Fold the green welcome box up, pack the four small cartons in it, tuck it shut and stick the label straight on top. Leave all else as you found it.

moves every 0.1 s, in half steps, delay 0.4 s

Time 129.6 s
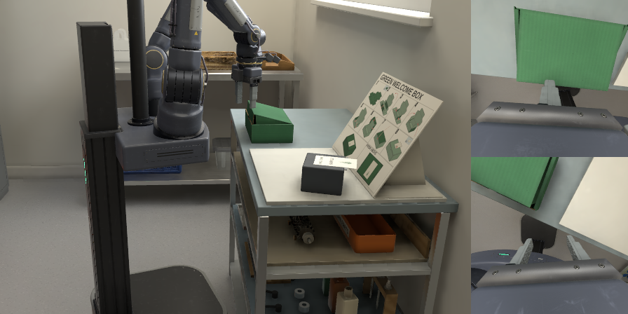C520 R507602659500600500556500417070e465490618 L515610712500600500510500401000e458506740

L497534500
L497526500
L499518499
L499512499
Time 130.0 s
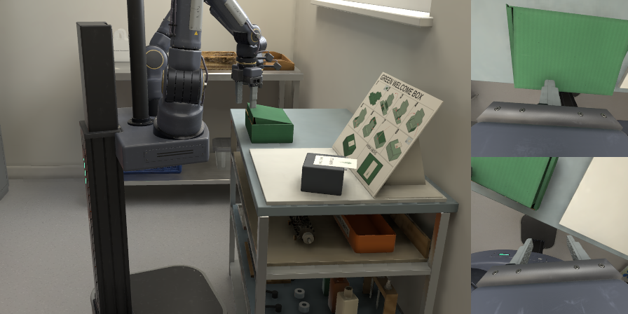C520 R507602659500600500556500417070e465490618 L516618712499600500507500400000e463509740

L499508499
hold
hold
R499498499 L504476501e489496509
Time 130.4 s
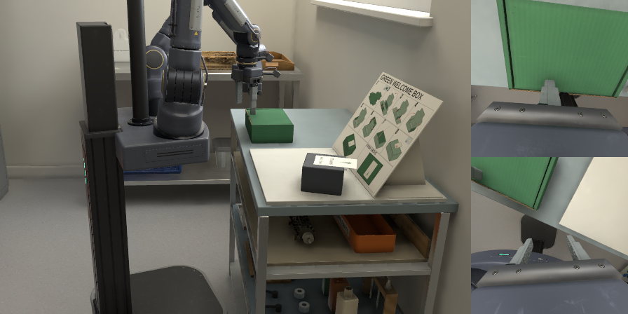C520 R507602659500600500556500417070e465490618 L516624712500600500507500400000e467511740

L514446502
L541428509
L564430514
L564444514
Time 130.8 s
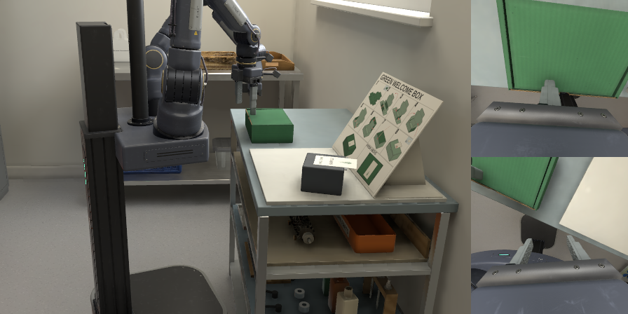C520 R507602659500600500556500417070e465490618 L516623712500600500507500400000e467511740

L550460511
L526480505
hold
L499498499
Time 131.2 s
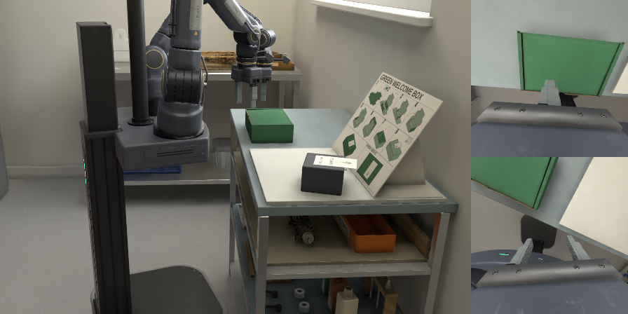C520 R507602659500600500556500417070e465490618 L527609715500600500507500400000e464510741

hold
B500500499
B500496494
B500488484
B500479472
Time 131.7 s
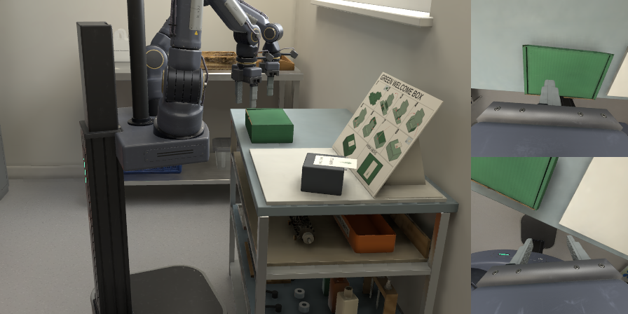C520 R507602659500600500556500417070e465490618 L532605716500600500507500400000e467511740

B500472461
B499465450
B499459442
R497500497500500500500 B499454435
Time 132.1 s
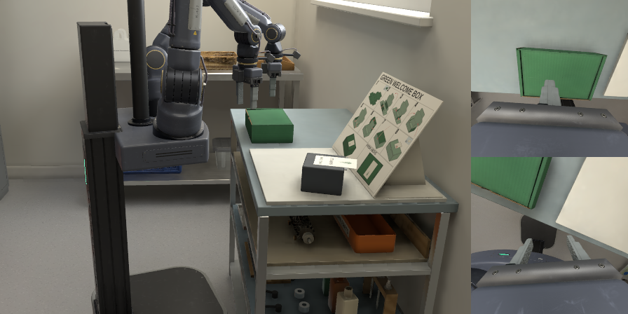C520 R508602653500600500553500415070e465490615 L535606710500600499504500400000e469511737

B498449429
B497447426
B497446424
B498447424
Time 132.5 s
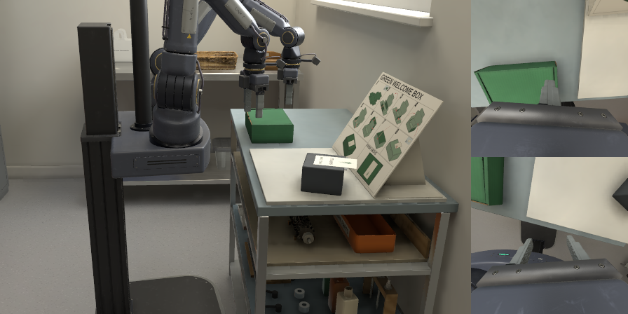C520 R512602624500600500539500408070e464490596 L548605676500600500488500401000e486511716

R497498500 B498448426
B498450429
B498454435
B498458440
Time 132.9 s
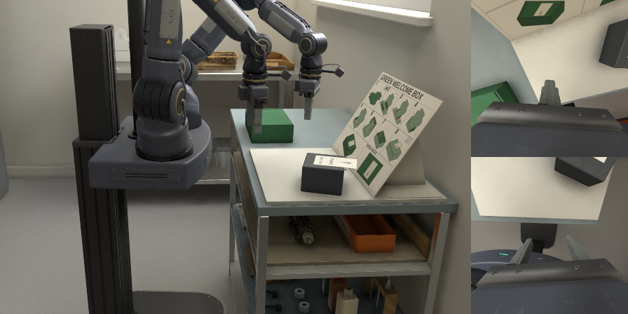C520 R510602582500600500517500401070e457490566 L556605624500600500465500406000e505511679

B499465450
B500473462
B500480472
B500488483
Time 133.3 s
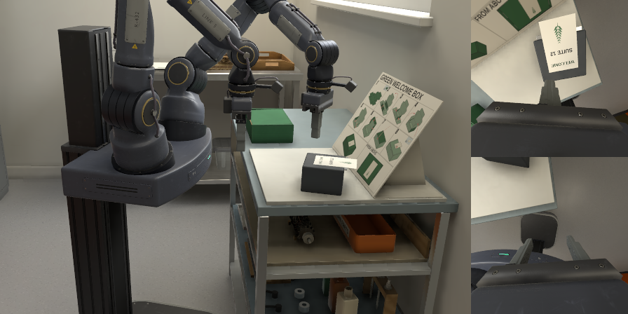C520 R499602546500600500495500400070e443490541 L553605577500600500447500415000e515511640

B501495492
B503496492
B507492483
B512486471
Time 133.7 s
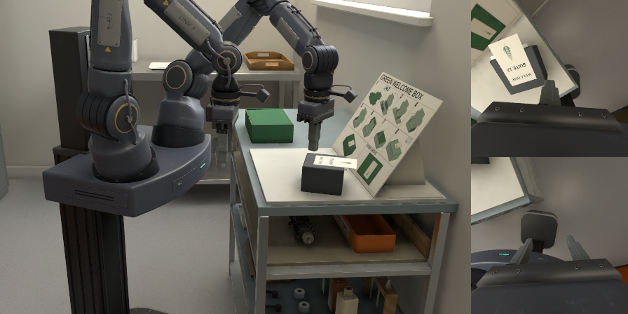C520 R491602528500600500485500401070e433490527 L548605553500600500438500422000e517511617

B517481460
B521476450
B523472443
B526468436
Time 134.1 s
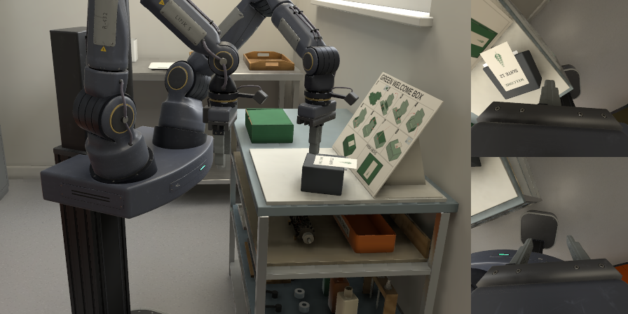C520 R490602523500600500481500402070e432490524 L548605546500600500434500424000e518511611

B528465429
B529464425
B530463424
B530463424
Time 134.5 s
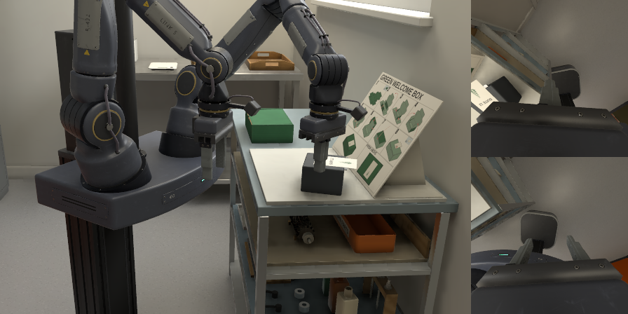C520 R484602499500600500465500406070e428490511 L545606512500600500423500436000e526511584

B529463425
B528465428
B527466431
B524470439
